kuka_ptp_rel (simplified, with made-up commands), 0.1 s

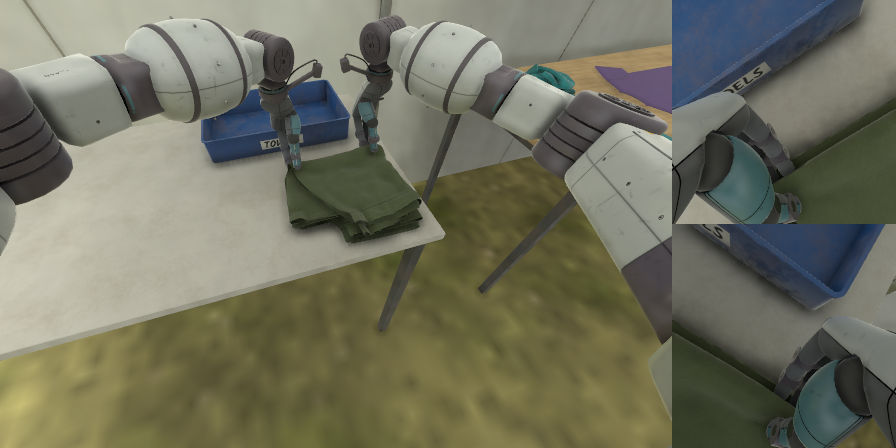R joints 103 41 -69 71 74 -94 26, 819 -309 69, -59 -1 -81, 80 1 -59, 21, tips 21 37 153, 30 79 154, 6 79 154. L joints 119 10 -98 62 92 -81 54, 815 -91 66, -59 -1 -81, -81 -2 59, 21, tips 21 -37 153, 30 -79 155, 6 -78 155. Torso joints 393. Base. Head -17 52. Camera 222 -23 536, 59 -18 -78, -29 -96 0

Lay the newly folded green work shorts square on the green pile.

R: PTP_REL {A1 -0.04, A2 0.61, A3 -0.24, A4 1.24, A5 -0.91, A6 1.88, A7 0.59}
R: GRIP(21.9)
R: SET_middle({middle_x 0.0, middle_y 1.1, middle_z 0.1})
L: PTP_REL {A1 0.43, A2 0.41, A3 -0.60, A4 1.28, A5 -1.49, A6 1.56, A7 1.21}
L: GRIP(22.0)
